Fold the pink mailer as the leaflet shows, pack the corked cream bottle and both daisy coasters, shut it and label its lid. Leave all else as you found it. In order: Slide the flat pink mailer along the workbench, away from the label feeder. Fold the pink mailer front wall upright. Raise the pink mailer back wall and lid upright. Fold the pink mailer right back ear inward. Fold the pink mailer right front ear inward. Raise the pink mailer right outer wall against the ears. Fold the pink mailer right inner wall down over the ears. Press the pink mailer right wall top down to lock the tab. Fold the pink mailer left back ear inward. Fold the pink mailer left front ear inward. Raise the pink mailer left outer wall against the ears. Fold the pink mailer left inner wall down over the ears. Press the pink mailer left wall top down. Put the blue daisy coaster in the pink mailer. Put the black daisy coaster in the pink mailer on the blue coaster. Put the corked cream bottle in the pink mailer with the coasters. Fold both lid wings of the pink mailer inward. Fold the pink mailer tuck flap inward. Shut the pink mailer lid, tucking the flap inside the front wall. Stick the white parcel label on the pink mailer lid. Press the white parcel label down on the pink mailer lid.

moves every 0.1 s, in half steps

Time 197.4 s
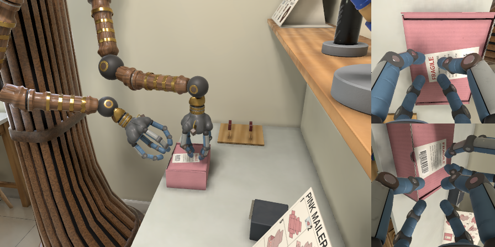C524 R476647518577563488533445424048t500466679i533500678m500533678r467500679e328570495 L509654524497600501420498441040t500525679i534501683m502465683r475500679e418575573

R494468420503500528500r499500500 L456504510498500496500i494499497m499506497r498500500
R504470414503500524500e522506451 L466518510t500504500i500500498m500501498r496500500
R514474411503502522500e528510461 L480528505t500502500
R520478409503502518500e533512474 L490528502500500500500i501500500r498500500
R524480409501502516500e535514482 L494520502
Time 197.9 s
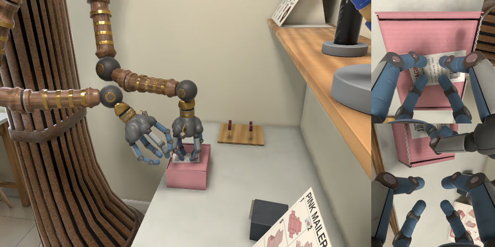C524 R477639492560580492546458422050t500465679i535500678m500534679r466500679e333572482 L501658525500600500420500441036t500528679i528500678m500473678r472500679e413578581

R522482409501502514500 L494514504
R522480413501502514500 L494512504
R519484427501500512500 L496500504
R513488445500500508500 L496482506t500502500i502500501m500498501r499501500
R507492470 L501460518t500501500
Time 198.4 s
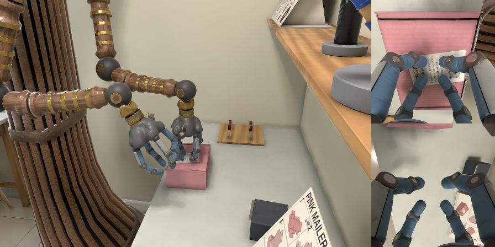C524 R483635471550586493550465421050t500465679i535500678m500534679r466500679e343576481 L500657525501600500419501441038t500528679i529500679m500471679r471500679e412579582

L502446538498500498500t500502500i502500500m500498500r498500500
L505454568496500496500
L508468592496500496500t500502500i502500500m500498500r498500500
L511476602496500494500r498500500
L513476602496500494500t500502500i502500500m500498500r498500500
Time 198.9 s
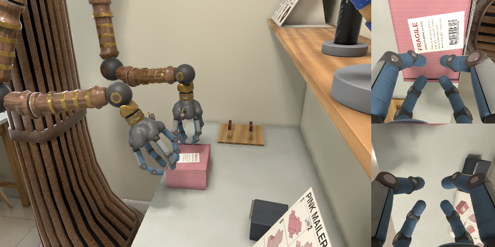C524 R483635470550586493550464421050t500465679i535500678m500534679r466500679e344576481 L502646544505600497419502441043t500531679i531500679m500469679r469500679e412583604

L513476602496500494500t500502500m500498500r498500500
L511476602494500494500t500502500i502500500r498500500e518496629
L511476602494500494500t500502500i502500500m500498500r498500500e514488627
L511476600496502494500t500502500i502500500m500498500r498500500e505484608
L508480584496502496500i502500500e498484582
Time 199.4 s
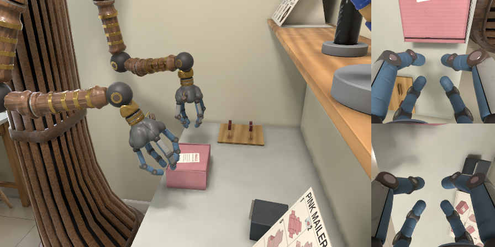C524 R483635470550586493550464421050t500465679i535500678m500534679r466500679e344576481 L506639571512599493419505441048t500534679i533500679m500466679r467500679e415582639

L507484562496500498500e497488556
L504492534
hold
hold
hold
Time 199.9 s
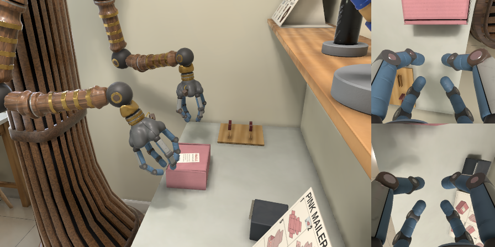C524 R483635470550586492550464421050t500465679i535500678m500534679r466500679e344576481 L507637580512599491419504441050t500535679i535500679m500466679r466500679e415580647

hold
R496498500
hold
hold
hold
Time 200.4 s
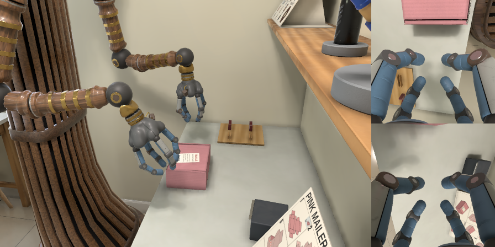C524 R483635470550586492550464421050t500465679i535500678m500534679r466500679e343576481 L507637580512599491419505441050t500535679i535500679m500466679r466500679e415580647

Le496502492
Le487506481
L498500500e483508473
Le483508471
Le485508471
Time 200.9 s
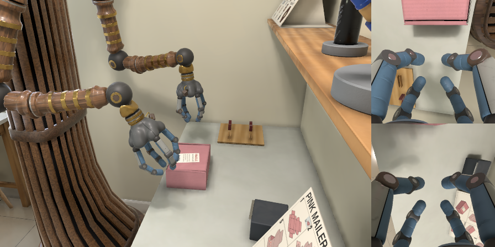C524 R483635469550586492550464421050t500465679i535500678m500534679r466500679e343576481 L507637580512599490419504441050t500535679i535500679m500466679r466500679e412581642

Le485508473
Le487506473
Le489504474
Le489504476
Le491506478
